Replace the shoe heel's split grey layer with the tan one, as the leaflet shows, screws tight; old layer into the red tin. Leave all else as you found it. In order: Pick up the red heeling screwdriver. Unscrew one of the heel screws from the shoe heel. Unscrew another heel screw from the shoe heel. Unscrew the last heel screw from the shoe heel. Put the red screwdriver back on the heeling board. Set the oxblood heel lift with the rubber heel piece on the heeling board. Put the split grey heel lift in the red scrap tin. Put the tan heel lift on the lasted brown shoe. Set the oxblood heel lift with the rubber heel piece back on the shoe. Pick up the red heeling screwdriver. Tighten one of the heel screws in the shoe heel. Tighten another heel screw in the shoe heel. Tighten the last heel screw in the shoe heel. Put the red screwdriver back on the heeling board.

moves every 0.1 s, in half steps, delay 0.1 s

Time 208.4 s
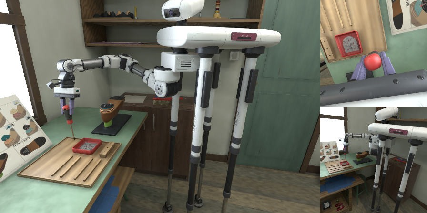C521 R384588457497598481402500518033e442532539

R502508525526500496500
R502506521521500498500
R501506513513500499500
hold
hold
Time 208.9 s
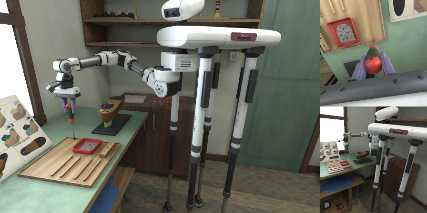C521 R385588462500600498402500518033e441526534

hold
R500486500502500501490e497508501
R499466502e497512503
R499436506502502501500e504494502
R502412516
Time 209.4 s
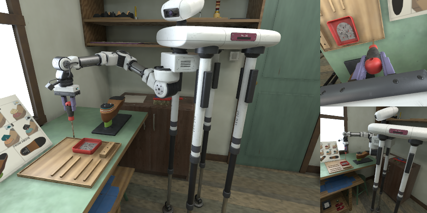C521 R385584463500600500402500518032e441527534

R507394534
R511390553
R516394573
R516402582
R516416577
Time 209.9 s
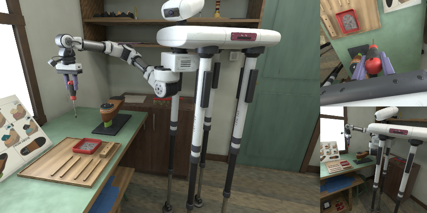C521 R387558475499600500402499519032e448518537

R515428566
R509448548503500499500
R506466531e509502509
R502484514
R499496506
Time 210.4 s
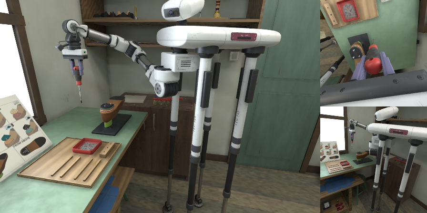C521 R390544488500600501402499519032e456514542

hold
R500500500
hold
R505500498500490500500
R513500495503472499500
R528500497505444498500
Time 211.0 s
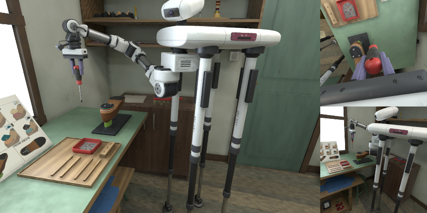C521 R390544488500600501401500517032e456515542

R545500503503418497500
R562498508501400498500
R575498509498394499500e536524542
R577500508498394499500e543516541
R577502508501394498500e551506538
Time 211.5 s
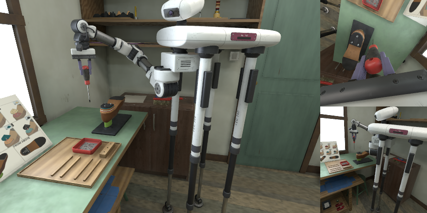C521 R402544489498600503414500449032e460521549

R570506509501392498500e552502532
R560506507501392498500e548500526
R544504504499400497500e531504518
R526504501499414497500e519502511
R511506500499434497500e513498506
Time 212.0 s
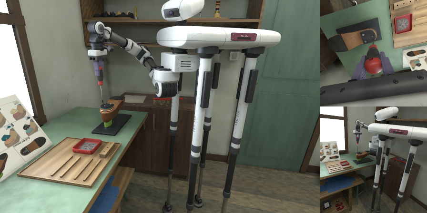C521 R419545490496600501488500401032e471522556

R503506499500456500500e504500502
R500504500500474500500
hold
hold
hold
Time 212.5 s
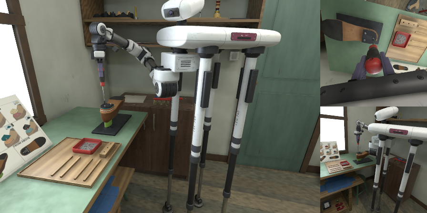C521 R420546490497600499525500403032e472523557

hold
R499508497
R499514497
R501520498
R500518500500508500500
R500512500502550501500
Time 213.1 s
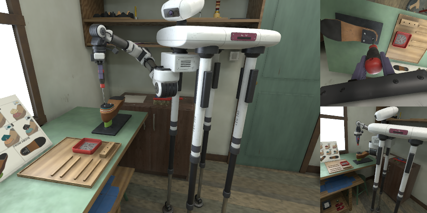C521 R420549490497600499524500403032e472524558

R500506500502596501500e519474497
R501506503502622501500e508486497
R501506503500628500500e496502498
R501506503500630500500e492504499
R501506503500630500500e492504499
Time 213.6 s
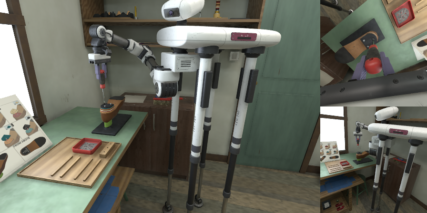C521 R420549491497600502441500419032e474520557

R502506501500630500500e492504499
R502504501500630500500e496500498
R502504501500630500500e498500499
R502504501500630500500e497504501
R503504499500630500500e499504502
